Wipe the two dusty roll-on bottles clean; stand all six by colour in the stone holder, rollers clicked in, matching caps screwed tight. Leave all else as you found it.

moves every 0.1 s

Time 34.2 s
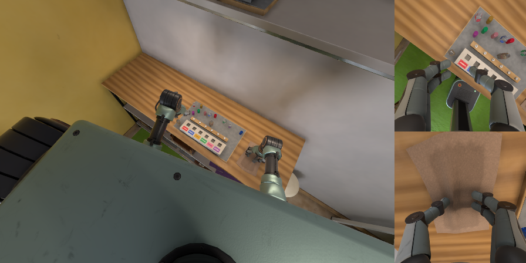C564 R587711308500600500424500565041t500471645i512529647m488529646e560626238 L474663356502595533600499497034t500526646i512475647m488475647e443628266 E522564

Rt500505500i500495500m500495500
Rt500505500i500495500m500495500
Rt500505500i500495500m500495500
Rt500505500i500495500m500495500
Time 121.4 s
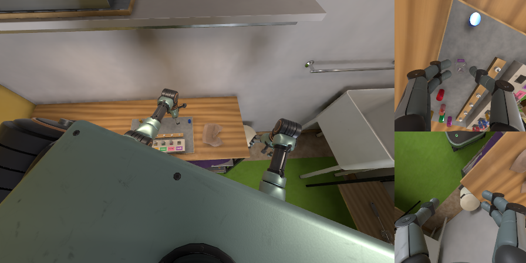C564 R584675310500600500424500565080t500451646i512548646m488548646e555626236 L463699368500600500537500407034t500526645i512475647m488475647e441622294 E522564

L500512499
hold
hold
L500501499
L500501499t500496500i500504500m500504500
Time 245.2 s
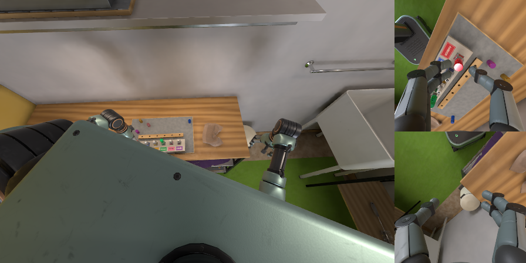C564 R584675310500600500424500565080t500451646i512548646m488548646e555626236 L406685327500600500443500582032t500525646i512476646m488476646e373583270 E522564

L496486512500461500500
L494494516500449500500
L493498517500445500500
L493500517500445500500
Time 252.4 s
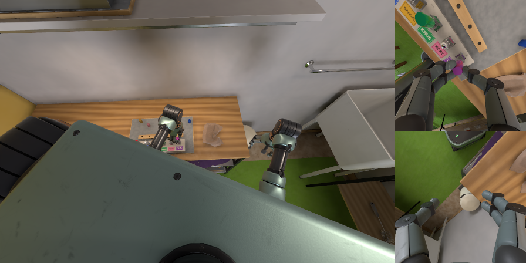C564 R584675310500600500424500565080t500451646i512548646m488548646e555626236 L470687330498600494558507582009t500511645i512485646m488486646e442628260 E522564

hold
L500501499
L500506500t500485493i500512495m500513494
L500511499500504500500t500481491i500516494m500517493
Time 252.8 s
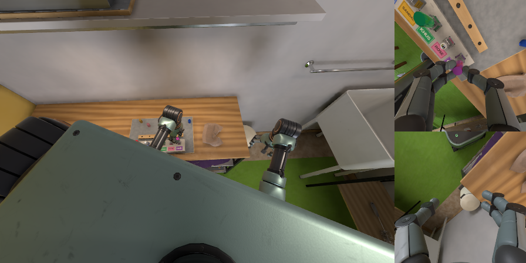C564 R584675310500600500424500565080t500451646i512548646m488548646e555626236 L470688330498600494558506581009t500511645i512485646m488486646e441628260 E522564

L500508499501524498500t500481490
L500503498501545497500t500481490
L500501497501555497500i500516494m500514494
L500502497501557497500
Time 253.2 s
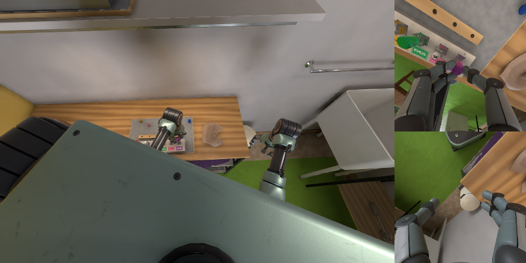C564 R584675310500600500424500565080t500451646i512548646m488548646e555626236 L470690330498600495587504549007t500511645i512485646m488488645e441628259 E522564

L499502497501558497500
L499501498501557498500
L499502498501559498500
L499502498501559499500
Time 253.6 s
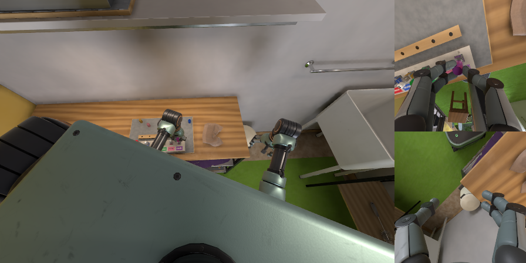C564 R584675310500600500424500565080t500451646i512548646m488548646e555626236 L470690329499600498590500457007t500511645i512485646m488488645e441628256 E522564

L498502499501558499500
L498502499501557499500
L498502499500558499500
L499502500500558500500
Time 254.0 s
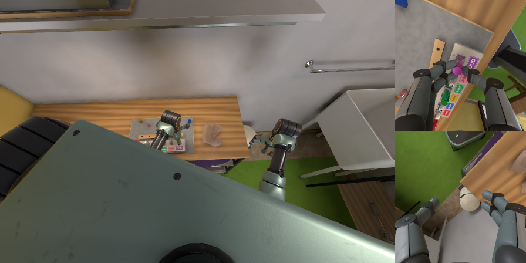C564 R584675310500600500424500565080t500451646i512548646m488548646e555626236 L469690329500600500537500407007t500511645i512485646m488488645e440628255 E522564

L499502500500558500500
L500502500500558500500
L500502499500557500500
L500502499500559500500
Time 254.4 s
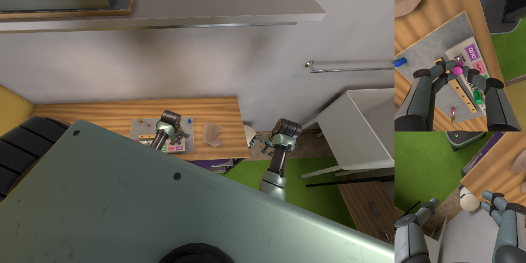C564 R584675310500600500424500565080t500451646i512548646m488548646e555626236 L469690329500600500444500417007t500511645i512485646m488488645e439628255 E522564

L500502500500557500500
L500502500500558500500
L500502500500557500500
L500502500500558500500
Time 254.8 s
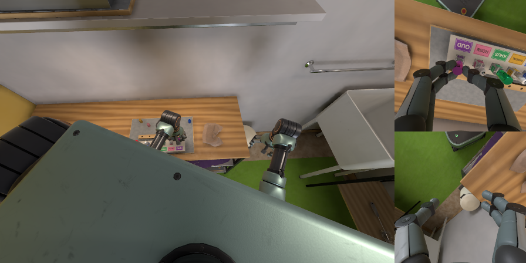C564 R584675310500600500424500565080t500451646i512548646m488548646e555626236 L469690329500600500401500487007t500511645i512485646m488488645e439628256 E522564

L500502500500558501500
L500502500500559501500
L500502500500559500500
L500502499500559500500
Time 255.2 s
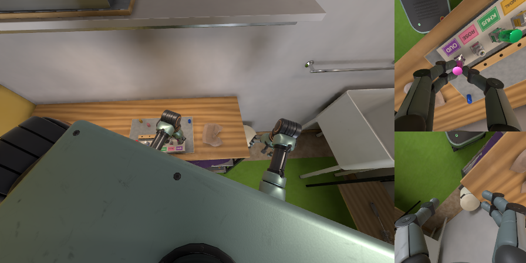C564 R584675310500600500424500565080t500451646i512548646m488548646e555626236 L469690330500600500425500566007t500511645i512485646m488488645e439628256 E522564

L500502499500558500500
L500502499500558500500
L500502499500558500500
L500502499500541501500i500516493m500513494
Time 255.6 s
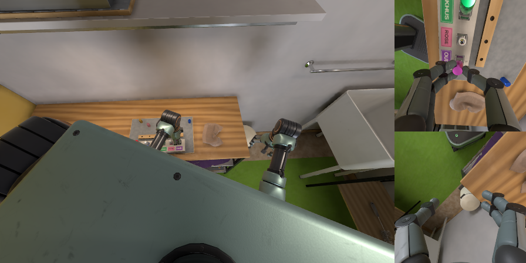C564 R584675310500600500424500565080t500451646i512548646m488548646e555626236 L469690330500600500489500599007t500511645i512485646m488488645e439628256 E522564

L500502499500519501500
hold
hold
Lt500487494i500511496m500508497
Lt500497499i500503499m500502499
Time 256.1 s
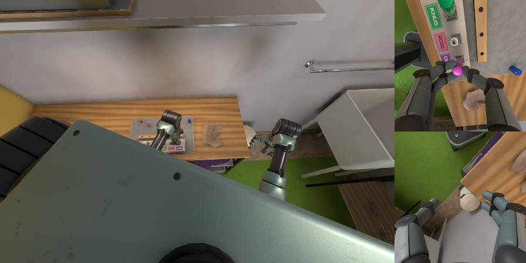C564 R584675310500600500424500565080t500451646i512548646m488548646e555626236 L470690330500600500517500599007t500511645i512485646m488488645e440628256 E522564

L499502499500498500500t500501500i500499500m500499500
L499502499500494500500t500502500i500498500m500498500
L499502499500475500500t500503500i500496500m500497500
L499502500500454500500t500507500i500495500m500494500
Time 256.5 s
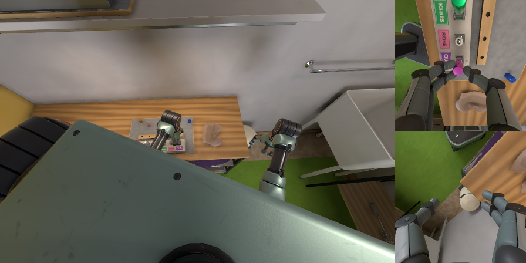C564 R584675310500600500424500565080t500451646i512548646m488548646e555626236 L469690329500600500492500600014t500514646i512482646m488485645e440628256 E522564

L499501500500443500500t500509500i500492501m500492501
L499500499500441499500i500495501m500494501
L500500499500442500500t500504500i500499501m500497501
L500500499500442500500t500501500i500502500
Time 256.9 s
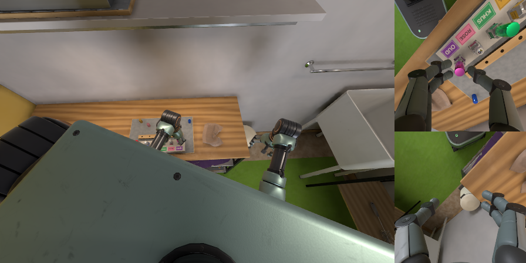C564 R584675310500600500424500565080t500451646i512548646m488548646e555626236 L469690329500600500419500559027t500522646i512477647m488479646e439628256 E522564

L500500499500442500500
L499501499500443500500
L499501499500441500500
L500500499500441500500
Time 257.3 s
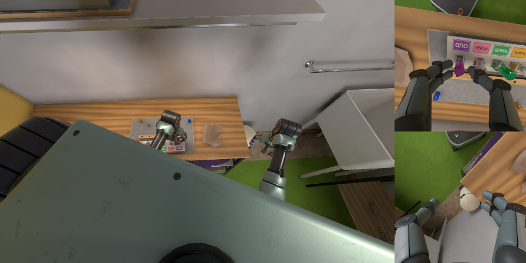C564 R584675310500600500424500565080t500451646i512548646m488548646e555626236 L469690329500600500403500477027t500522646i512479647m488479647e439628256 E522564

L500500499500443500500
L500501499500443500500
L500501498500443500500
L500501498500442500500
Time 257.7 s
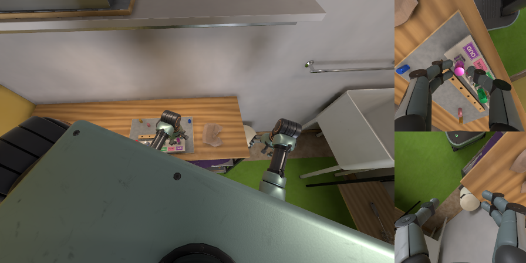C564 R584675310500600500424500565080t500451646i512548646m488548646e555626236 L469690329500600500453500412027t500522646i512479647m488479647e439628256 E522564

L501500499500441500500
L501500500500442500500
L501500500500442500500
L500501499500442500500
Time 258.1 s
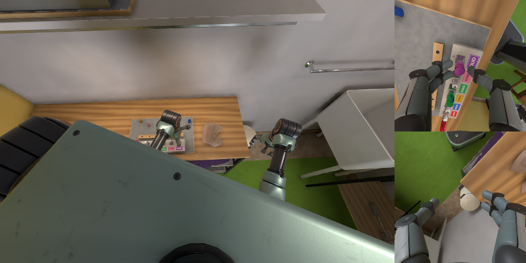C564 R584675310500600500424500565080t500451646i512548646m488548646e555626236 L470690329500600500535500406027t500522646i512479647m488479647e440628256 E522564

L500501499500442500500
L500501500500442500500
L500500500500442500500
L500500500500442500500
